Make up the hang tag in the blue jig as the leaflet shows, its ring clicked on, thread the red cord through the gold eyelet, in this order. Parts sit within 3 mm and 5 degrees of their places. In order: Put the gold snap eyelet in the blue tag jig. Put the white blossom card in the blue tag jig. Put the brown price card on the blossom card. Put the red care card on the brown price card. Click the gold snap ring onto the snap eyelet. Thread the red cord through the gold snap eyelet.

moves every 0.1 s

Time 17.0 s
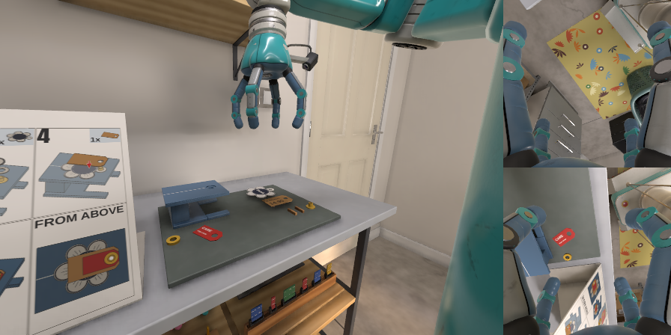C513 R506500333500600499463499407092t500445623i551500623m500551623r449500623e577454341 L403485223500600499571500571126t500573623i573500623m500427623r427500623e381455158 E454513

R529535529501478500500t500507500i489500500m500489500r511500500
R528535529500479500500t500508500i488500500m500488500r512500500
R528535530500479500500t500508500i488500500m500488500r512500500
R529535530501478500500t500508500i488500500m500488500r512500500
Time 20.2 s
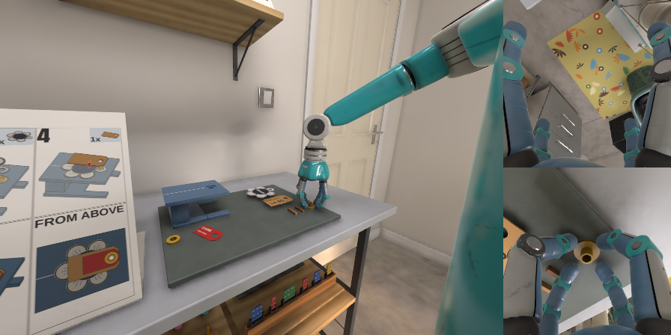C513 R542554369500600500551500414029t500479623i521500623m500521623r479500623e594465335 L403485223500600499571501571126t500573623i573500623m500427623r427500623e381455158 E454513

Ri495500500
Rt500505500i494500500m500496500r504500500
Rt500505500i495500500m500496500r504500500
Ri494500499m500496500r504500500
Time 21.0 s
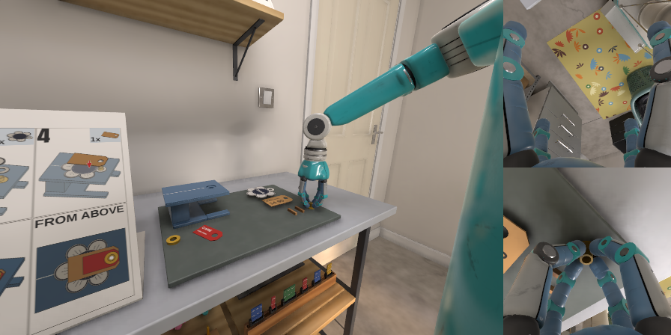C513 R542554369500600500551500414011t500489624i512500624m500513623r485500624e594465335 L403485223500600499571501571126t500573623i573500623m500427623r427500623e381455158 E454513

Rt500503499i495500498m500498499r503500499
Rt500507497i491500497m500495497r508500497
Ri492500497m500497497
Rm500496498
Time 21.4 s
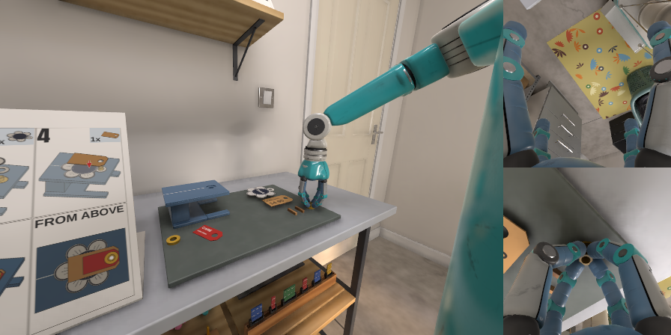C513 R542554369500600500551500414008t500490623i509500623m500512623r487500623e594465335 L403485223500600499571501571126t500573623i573500623m500427623r427500623e381455158 E454513

Rt500504498m500495498
hold
hold
R501496500
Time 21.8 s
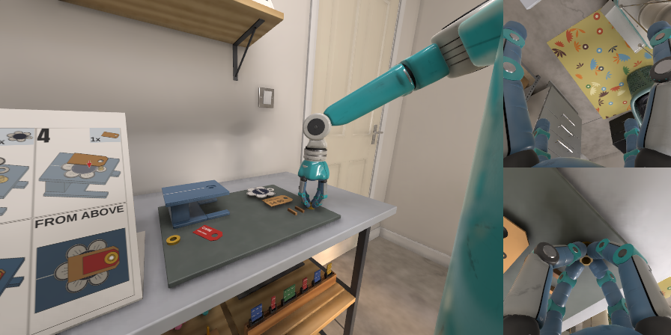C513 R542554369500600500551500414008t500490623i509500623m500512623r487500623e594465335 L403485223500600499571501571126t500573623i573500623m500427623r427500623e381455158 E454513

R501490500
R500483500
R500480499
R500481499
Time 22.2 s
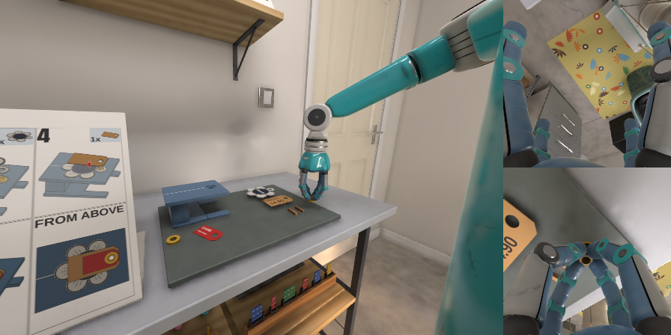C513 R542547369500600500551500414008t500490623i509500623m500512623r487500623e596462333 L403485223500600499571501571126t500573623i573500623m500427623r427500623e381455158 E454513

R501485500
R501492500
hold
hold
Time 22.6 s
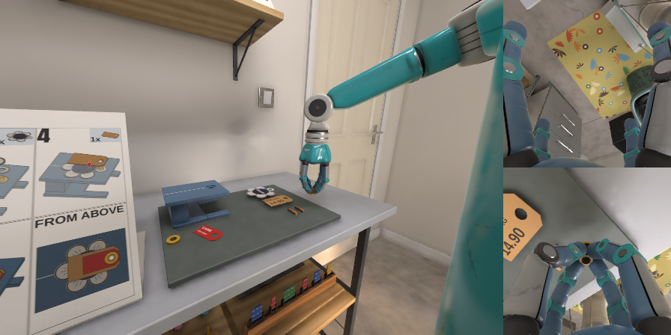C513 R543543369500600500551500414008t500490623i509500623m500512623r487500623e597461332 L403485223500600499571501571126t500573623i573500623m500427623r427500623e381455158 E454513

R500501500
R499500500
R490497498
R479494497
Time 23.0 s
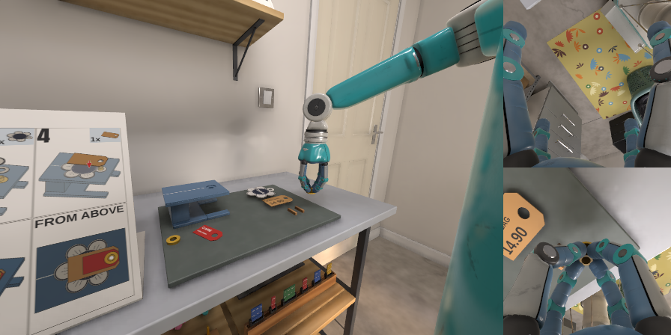C513 R541542369500600500551500414008t500490623i509500623m500512623r487500623e596461333 L403484223500600499571501571126t500573623i573500623m500427623r427500623e380455158 E454513

R467490496
R458487495
R454486494
R453486494i495501497m499494497r506501497
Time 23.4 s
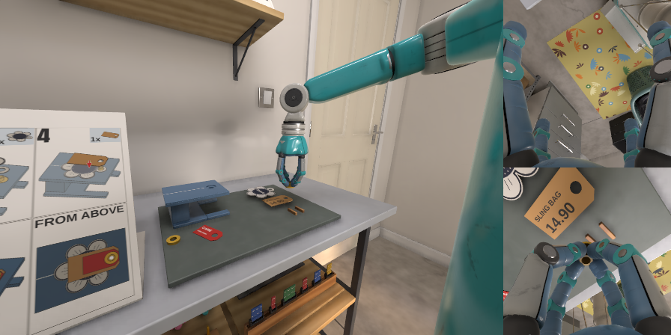C513 R524536367500600500551500414008t500490623i509500623m500512623r487500623e587464339 L403485223500600499571501571126t500573623i573500623m500427623r427500623e381455158 E454513

R452487494
R452489494
R452493494e459503513
R451497494e456503511
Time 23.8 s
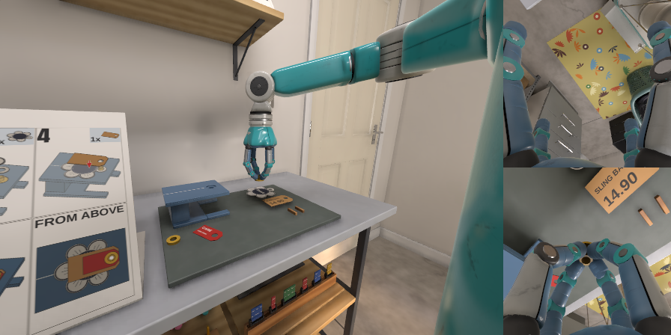C513 R502532365500600500551500414008t500490623i509500622m500511623r487500623e570466346 L403485223500600499571501571126t500573623i573500623m500427623r427500623e381455158 E454513

R451500494e457504508
R451502494
R452503494
R454503494
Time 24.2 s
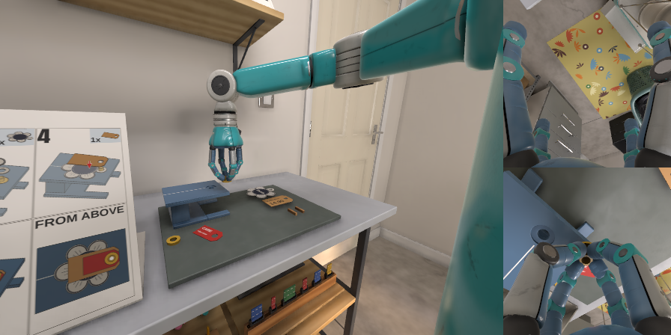C513 R480532363500600499551499414008t500490623i509500622m500511623r487500623e550469349 L403485223500600499571501571126t500573623i573500623m500427623r427500623e381455158 E454513

R464502495
R475501496
R488501498
hold
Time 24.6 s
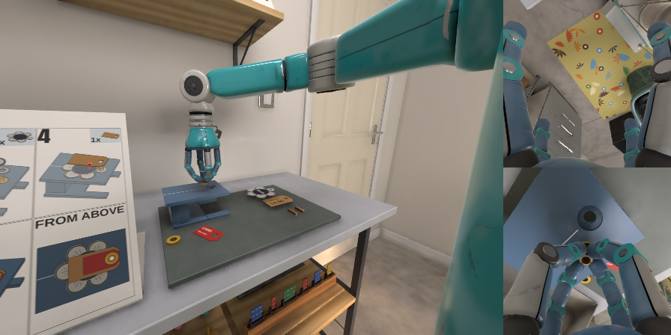C513 R468533362500600500551500414008t500490623i509500622m500511623r487500623e538471348 L403485223500600499571501571126t500573623i573500623m500427623r427500623e381455158 E454513

hold
hold
hold
hold
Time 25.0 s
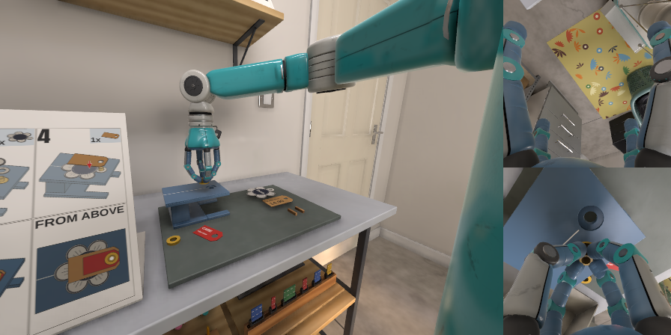C513 R468533362500600500551500414008t500490623i509500622m500511623r487500623e538471348 L403485223500600499571501571126t500573623i573500623m500427623r427500623e381455158 E454513

hold
hold
R504504506t500503499i495501498m499495497r506501497
R507508512i495501498m499495497r506501497
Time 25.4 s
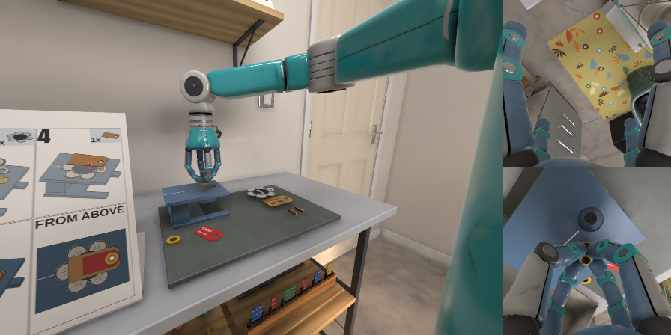C513 R469533363500600500551500414008t500490623i509500622m500511623r487500623e539472348 L403485223500600499571500571126t500573623i573500623m500427623r427500623e381455158 E454513

R507509514i495501497m499495497r506501497
R506508512i494501497m499495497r506501497
R504507508i494501497m499495498r505501498
R502507503m499495498
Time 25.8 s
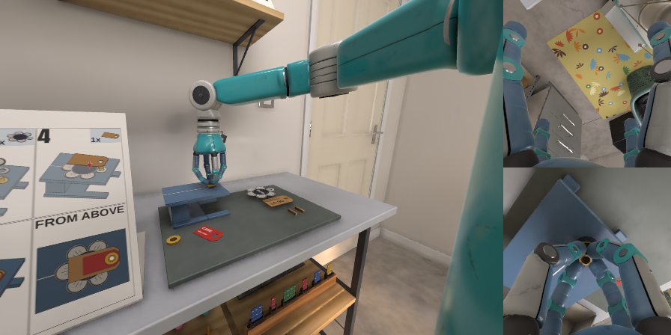C513 R472537368500600500551500414008t500489624i509500622m500511622r487500622e540474349 L403485223500600499571501571126t500573623i573500623m500427623r427500623e381455158 E454513

R501506500m499496498
R500505499m499495498r506501497
R500505499i495501498m499495498r506501497
R501506500i495501498m498496498r506501497
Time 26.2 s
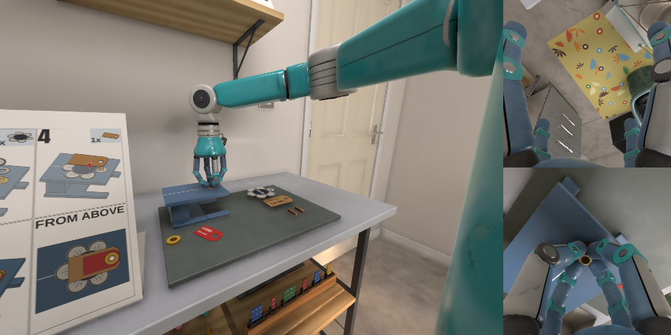C513 R471538368500600500551500414008t500490623i509500623m500511622r487500623e540475349 L403485223500600499571501571126t500573623i573500623m500427623r427500623e381455158 E454513

Rm498496498r506501497
R501504500500500500500i495501497m498495498r506501497
Ri495501497m498495498r506501497
Ri495501497m498495498r506501497
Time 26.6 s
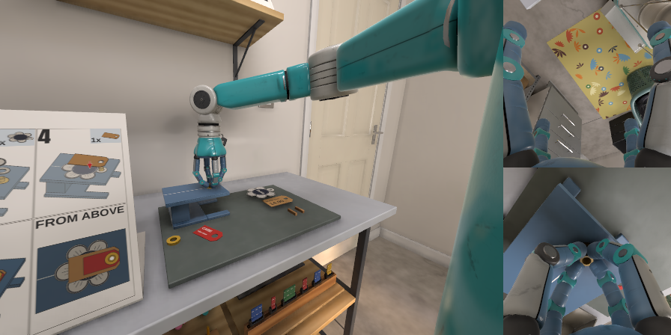C513 R471538368499600500551501414009t500490623i509500622m500512623r487500622e540475349 L403485223500600499571501571126t500573623i573500623m500427623r427500623e381455158 E454513

Rt500502499i496501498m499496498r505501498
Rt500501500i499500500m500499500r502500500
Rt500499500i501500500m500501500r499500500
Rt500497500i502500500m500502500r498500500
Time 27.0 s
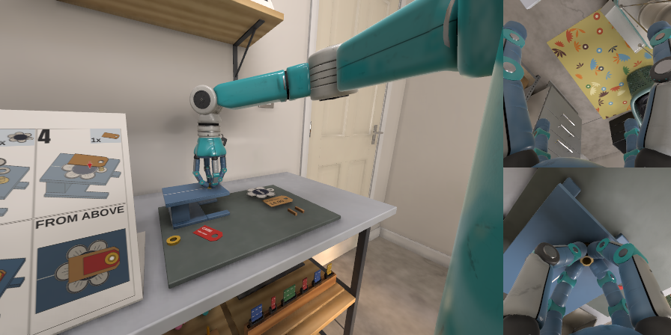C513 R471538368499600500551501414009t500490623i510500623m500513623r486500623e540475349 L403485223500600499571501571126t500573623i573500623m500427623r427500623e381455158 E454513

Rt500496500i503500500m500504500r496500500
Rt500494500i505500500m500505500r495500500
Rt500488501i513500501m500511501r489500501
Rt500487501i515500501m500513501r487500501
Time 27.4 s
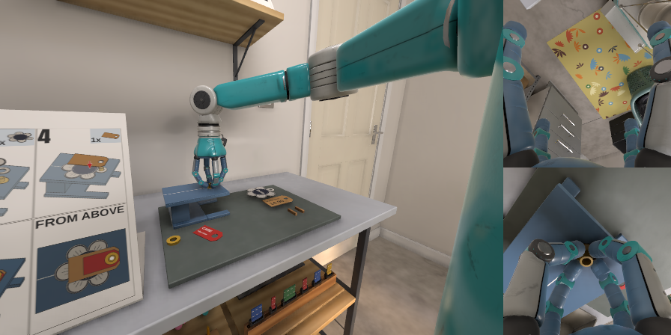C513 R471539368500600500551500414016t500486622i513500622m500516622r483500622e540475349 L403485223500600499571501571126t500573623i573500623m500427623r427500623e381455158 E454513

Rt500487501i514500501m500513501r487500501
Rt500491501i511500501m500510501r489500501
R501502499t500496501i505500501m500503501r498500501
R501494499t500503499i497500499m500497499r504500499
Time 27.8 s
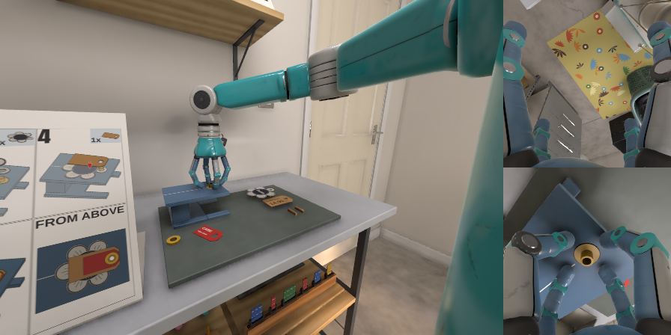C513 R471539368500600500551500414038t500475623i525500622m500526622r472500623e540475349 L403485223500600499571501571126t500573623i573500623m500427623r427500623e381455158 E454513

R501486499t500506499i493500499m500493499r508500499e501489499
R501480500i492500498r507500498
R501481499i495500499
R501489499t500498501i502500501m500502501r499500501
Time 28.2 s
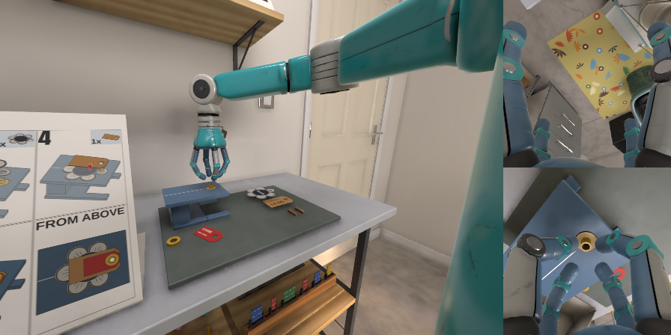C513 R472532368500600500551500414027t500480622i519500621m500520622r479500621e540471349 L403485223500600499571501571126t500573623i573500623m500427623r427500623e381455158 E454513

Rt500501500i498500500m500498500r503500500
Rt500498501i503500502m500502502r499500502
Rt500502500i498500500m500498500r502500500
Rt500498501i504500501m500503501r496500501
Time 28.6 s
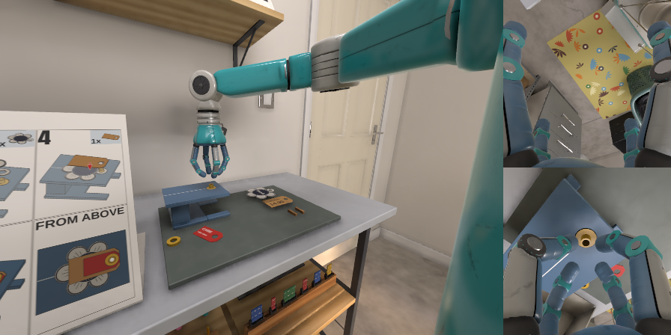C513 R472531368500600500551500414028t500479623i520500623m500521623r479500623e540471348 L403485223500600499571501571126t500573623i573500623m500427623r427500623e381455158 E454513

Rt500491503i512500503m500509503r488500503
Rt500478505i530500505m500520504r464500504
Rt500465504i561500495m500538503r443500496
Rt500461500i564500485m500536501r438500485
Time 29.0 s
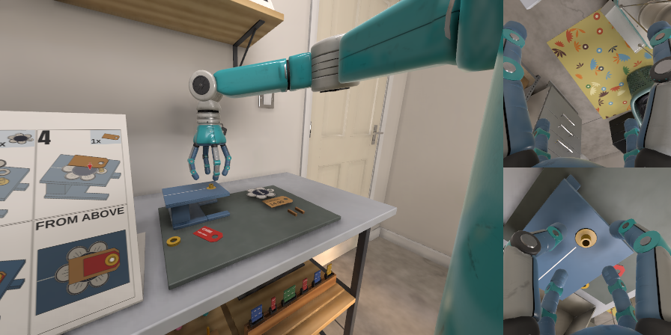C513 R472531368500600500551500414065t500460628i547500628m500538627r450500628e540471348 L403485223500600499571501571126t500573623i573500623m500427623r427500623e381455158 E454513

Rt500473498m500533497r455500482
Rt500482496i524500486m500521496
Rt500491496i510500492m500512496r491500492
Rt500493497i504500496r494500495
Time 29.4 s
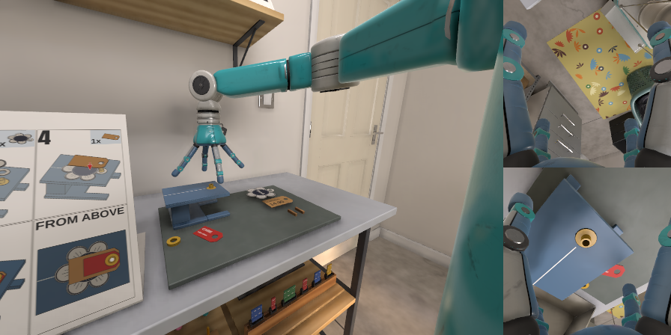C513 R472531368500600500551500414126t500430625i593500611m500571624r408500613e540471348 L403485223500600499571501571126t500573623i573500623m500427623r427500623e381455158 E454513

R502501501t500502499i503500497m500497499r495500496
R510501507t500512500m500489500
R520501514m500489500
R531501522t500510499m500490499
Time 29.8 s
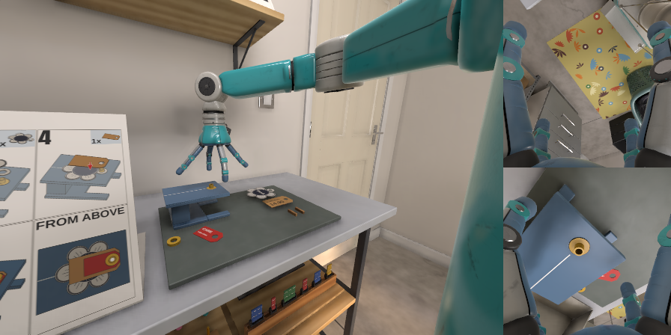C513 R476531371500600500551500414112t500438624i593500611m500563624r404500609e544471349 L403485223500600499571500571126t500573623i573500623m500427623r427500623e381455158 E454513

R539503529t500507499m500490499
R542510531m500490500e528499500
R541516530t500505500m500495500
R540521528t500504500m500499500
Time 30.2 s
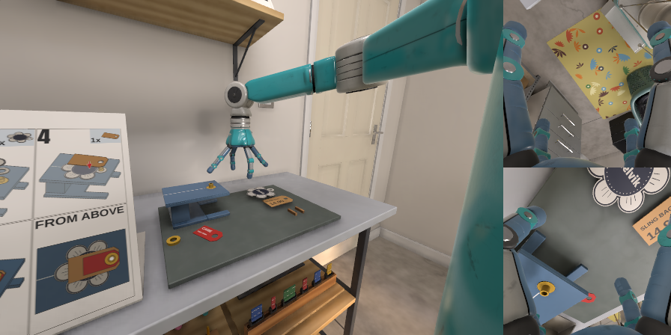C513 R493534384500600500551500414094t500445623i593500611m500553623r404500608e555471349 L403485223500600499571501571126t500573623i573500623m500427623r427500623e381455158 E454513

R536524526500501500500t500499501i502500498m500493500r501500501
R529521521t500499500i503500497m500498500r501500500
R520515514t500501500m500499500
R510508507t500505500i502500498m500495500r501500501
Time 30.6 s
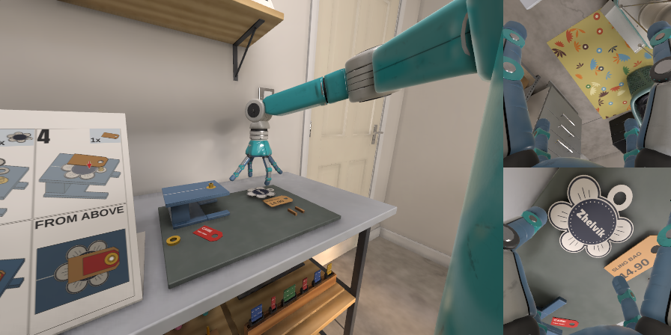C513 R506543393500600500550500413091t500446623i593500611m500550623r406500610e561475349 L403485223500600499571501571126t500573623i573500623m500427623r427500623e381455158 E454513

Rt500503500i503500497m500501500r498500498
Rt500503500m500496500r498500498
Rt500500499m500503500r497500497
Rr497500497
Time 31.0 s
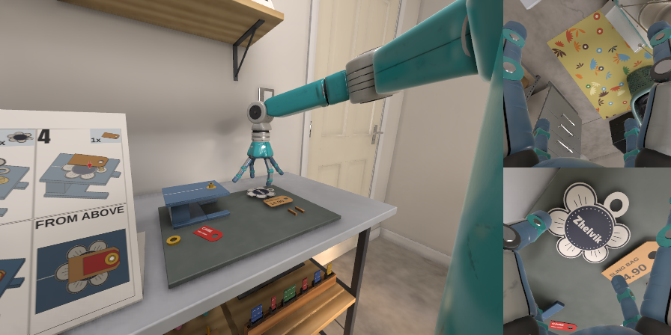C513 R507543394500600500550500413085t500450623i592500612m500548623r407500611e561476349 L403485223500600499571501571126t500573623i573500623m500427623r427500623e381455158 E454513

Rt500499500
R502506501
R504515503
R504522504
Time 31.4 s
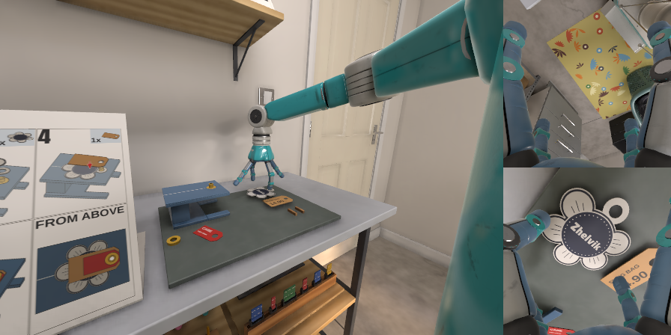C513 R508547395500600500550500413088t500449623i592500612m500551623r407500611e561477349 L403485223500600499571501571126t500573623i573500623m500427623r427500623e381455158 E454513

R503523503500499500500
R501519501
R501514500
R501508500
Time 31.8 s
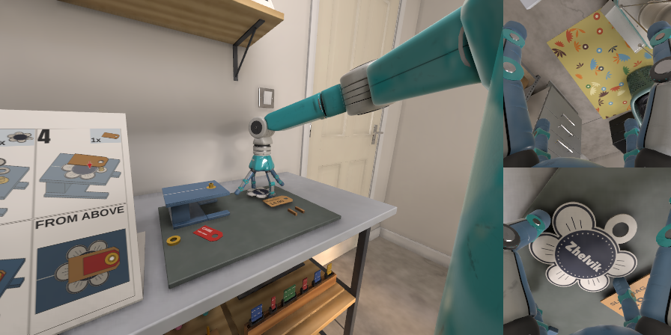C513 R508555396500600500551500414088t500449623i592500612m500551623r407500611e559482349 L403485223500600499571501571126t500573623i573500623m500427623r427500623e381455158 E454513

R500504499
hold
Rt500505500m500496500r497500497
Rm500495500
Rt500505500
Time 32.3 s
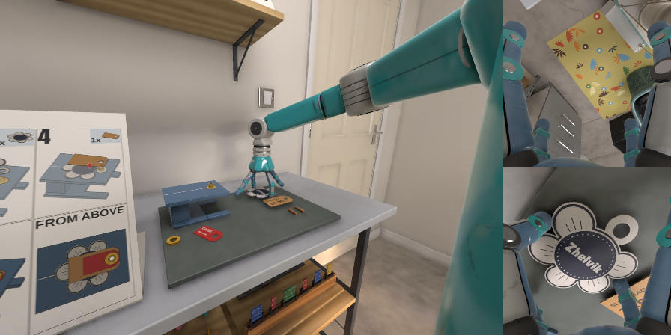C513 R508555395500600500551500414085t500452623i592500612m500550623r407500611e559482349 L403485223500600499571501571126t500573623i573500623m500427623r427500623e381455158 E454513

Rt500499500m500498500
Rt500501500i503500498m500496500r498500498
Ri502500499r499500499
Rt500501500i501500499m500496500
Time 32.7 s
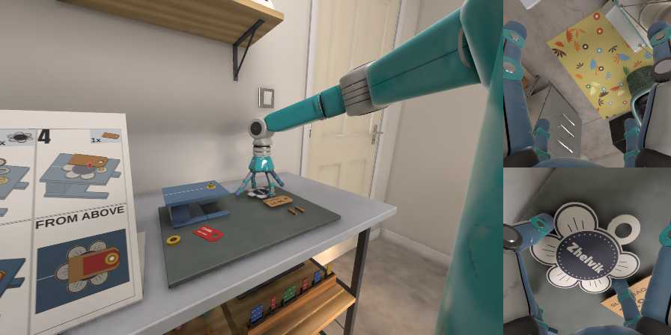C513 R508555395500600500551500414082t500453623i594500611m500548623r408500612e559482349 L403485223500600499571501571126t500573623i573500623m500427623r427500623e381455158 E454513

Rt500502500m500495500r499500499
Ri499500500
Rt500502500m500495500
Rt500502500
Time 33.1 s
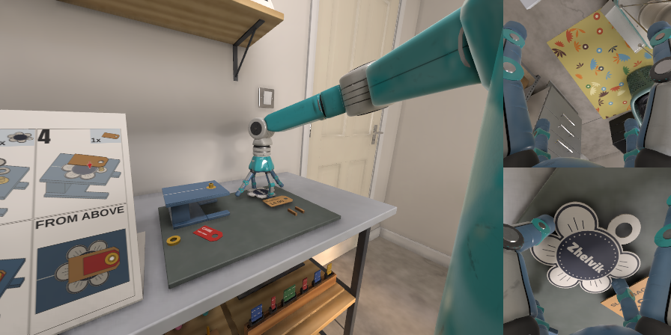C513 R508555395500600500551500414079t500454623i590500614m500547623r409500613e559482349 L403485223500600499571501571126t500573623i573500623m500427623r427500623e381455158 E454513

Rm500495500r498500498
Rt500502500
R501500500
R501497500
R500493500t500503500m500496500e499492501
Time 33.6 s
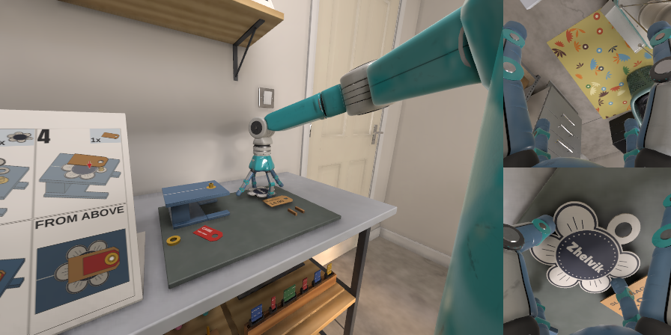C513 R508554395500600500551500414077t500455623i589500615m500545623r411500615e559482349 L403485223500600499571501571126t500573623i573500623m500427623r427500623e381455158 E454513

R500487500t500502500
R501482500m500497500
R501479500i505500496m500498500r495500496
R501480499
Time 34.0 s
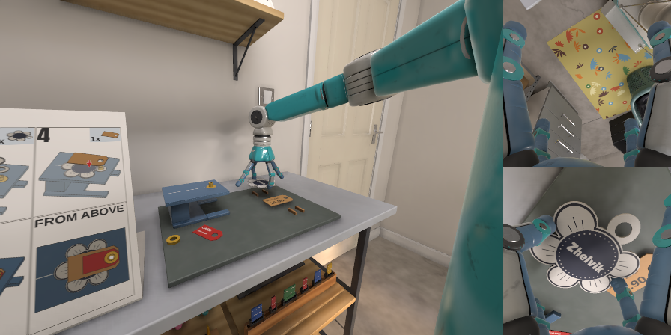C513 R508545396500600500551500414077t500455623i590500614m500545623r410500614e560477349 L403484223500600499571501571126t500573623i573500623m500427623r427500623e381455158 E454513

R500487499t500501500
Rr496500497
Ri503500498
hold
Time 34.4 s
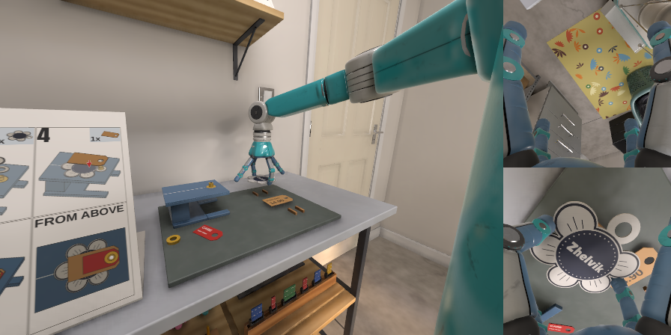C513 R508543395500600500551500414077t500455623i593500611m500545623r406500611e561475349 L403484223500600499571501571126t500573623i573500623m500427623r427500623e381455158 E454513

R499500498
R492495492t500502500m500497500
R483490485499500501500i499500501
R472484477499501503500
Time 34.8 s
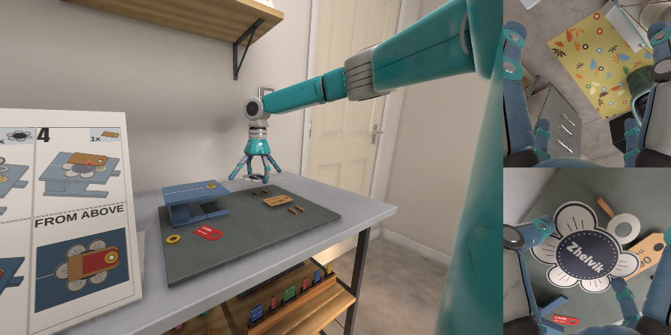C513 R503540391499600499550500414077t500455623i594500610m500545623r406500610e560475349 L403484223500600499571501571126t500573623i573500623m500427623r427500623e381455158 E454513

R465480470498501504500
R462479467498500503500i500500499m500498500e486489500
R461482467498500503500e483491500
R459488466497500504500t500501500e480495500
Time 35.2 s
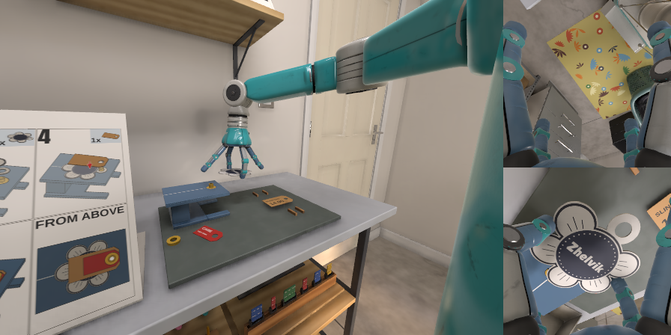C513 R485532377493600496550500413077t500455623i592500613m500545623r406500610e554471349 L403485223500600499571501571126t500573623i573500623m500427623r427500623e381455158 E454513

R459495465497500504500
R459499465498500504500
R461502466498500504500t500502500m500497500
R468502473498500503500t500503500i503500497m500496500
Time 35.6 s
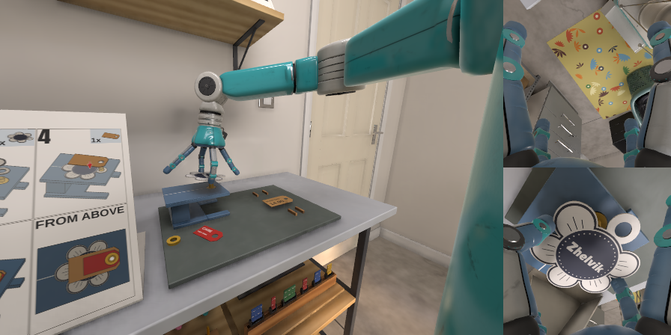C513 R467532362488599493550500413077t500455624i590500613m500545623r406500610e544473349 L403485223500600499571501571126t500573623i573500623m500427623r427500623e381455158 E454513

R478502481499500503500r501500501
R489501490i503500498
Rm500497500
R500500499t500501500m500498500
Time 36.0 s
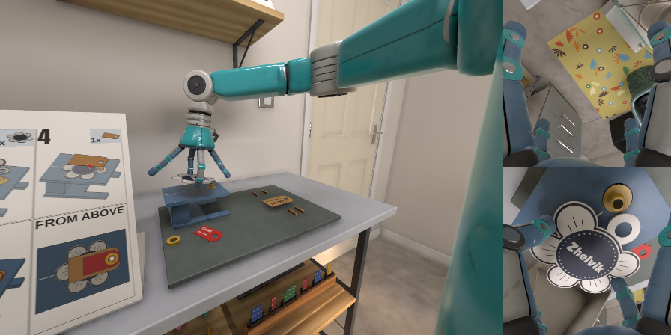C513 R462532359486599492550500413077t500455624i592500612m500545623r407500611e540474349 L403485223500600499571501571126t500573623i573500623m500427623r427500623e381455158 E454513

Ri502500498e500495499
Rr499500499
Rm500498500
R501501501
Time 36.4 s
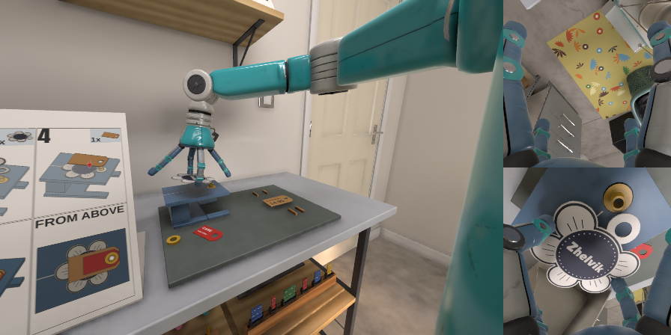C513 R462532359486599492550500413077t500455624i593500611m500545623r407500612e540472348 L403485223500600499571501571126t500573623i573500623m500427623r427500623e381455158 E454513

R501506506
R501510510i499500501m500497500
R501510508t500502500r499500499
R501508504i498500502
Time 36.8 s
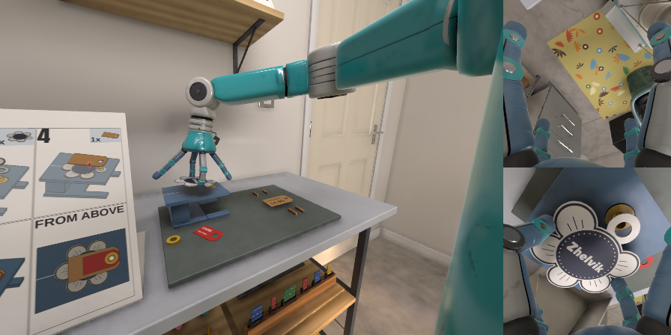C513 R463535362486599492550500413077t500455624i593500611m500545623r408500612e539474348 L403485223500600499571501571126t500573623i573500623m500427623r427500623e381455158 E454513

R501506501
R500505500i499500501
R499503499i501500499
R499502499
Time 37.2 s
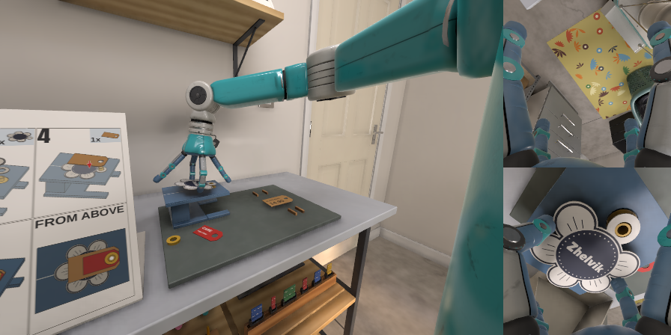C513 R462537363486599492550500413077t500455624i592500612m500545623r409500613e539475348 L403485223500600499571501571126t500573623i573500623m500427623r427500623e381455158 E454513

R500502499
R500504499i502500498
R501505500m500498500
R502504500
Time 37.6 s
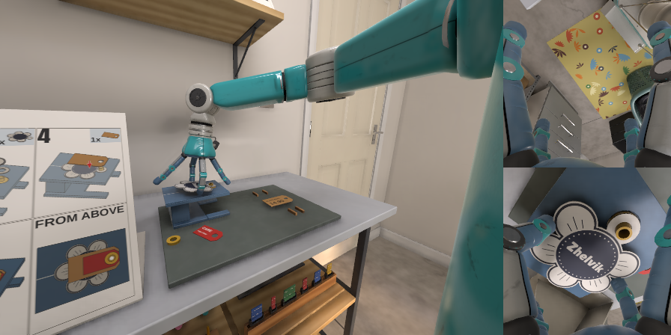C513 R462538363486599492550500413077t500455624i591500613m500545623r409500613e538476348 L403485223500600499571501571126t500573623i573500623m500427623r427500623e381455158 E454513

R502502500
Rm500497500
hold
hold
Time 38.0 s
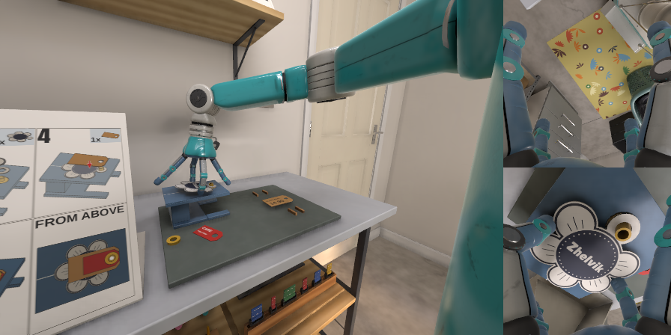C513 R462538363486599492550500413077t500455624i591500613m500545623r409500613e539476349 L403485223500600499571501571126t500573623i573500623m500427623r427500623e381455158 E454513

Ri502500498m500498500r497500497
Rt500498500i504500496m500501500
R500501500500500500500t500495500i505500495m500504500
Rt500495499m500505500
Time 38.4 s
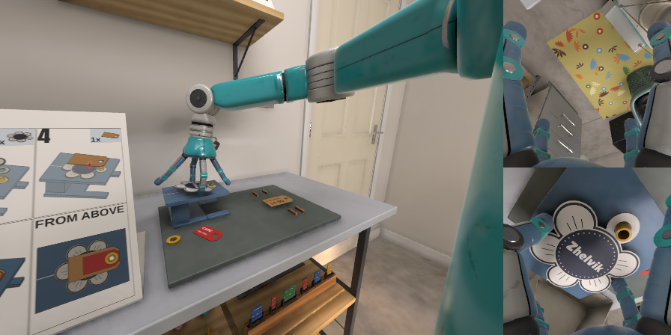C513 R462538363486599492550500413081t500452624i591500613m500546623r409500613e538476349 L403485223500600499571501571126t500573623i573500623m500427623r427500623e381455158 E454513

Rt500496499m500506500
Rm500505500
Ri505500496m500504500
Rm500503500
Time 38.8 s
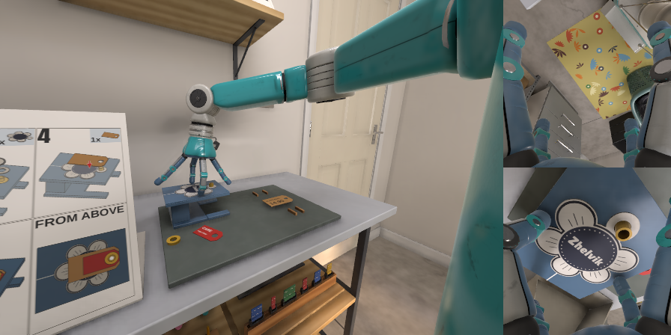C513 R462538363486599492550500413089t500449623i593500612m500551623r409500613e538476349 L403485223500600499571501571126t500573623i573500623m500427623r427500623e381455158 E454513

R501495499
R501484499
R509478502t500509500m500492500r494500495
R523482505501500498500t500512497m500488498
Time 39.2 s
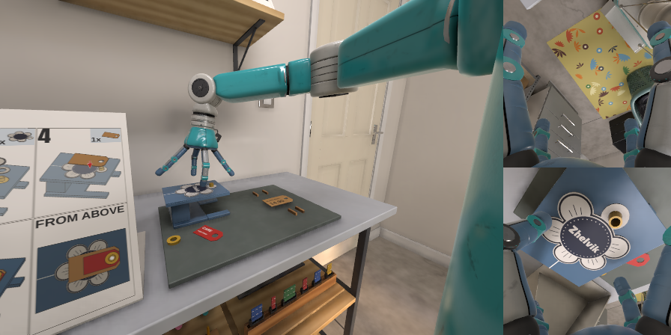C513 R465531364486599492550500413083t500453623i596500609m500550623r408500612e540474349 L403485223500600499571500571126t500573623i573500623m500427623r427500623e381455158 E454513

R538490509502500497500m500488497
R547497512502500497500t500508494m500488492e537489501
R553503513502500496500t500505495m500493495r499500499
R553506512502500496500t500504496m500495495
